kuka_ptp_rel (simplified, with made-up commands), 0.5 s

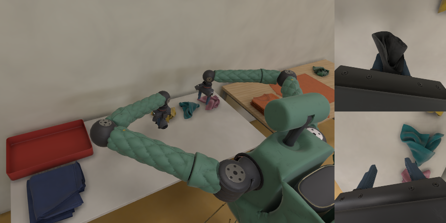R joints 97 44 -102 102 93 -81 -44, 794 -197 1012, 0 1 -100, 98 19 0, 69. L joints 99 47 -107 111 91 -78 67, 726 192 982, 0 0 -100, 5 -100 0, 26. Torso joints 705. Base. Camera -194 738 1990, 64 -41 -65, -47 -88 9

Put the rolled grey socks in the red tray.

R: PTP_REL {A1 0.02, A2 0.04, A3 0.01, A4 0.06, A5 -0.01, A6 0.00, A7 0.03}
L: PTP_REL {A1 0.02, A2 0.01, A3 0.00, A4 0.06, A5 -0.01, A6 -0.01, A7 0.04}
L: GRIP(23.7)
SET_base({forward 7.2, left 16.6, turn_left -0.01})
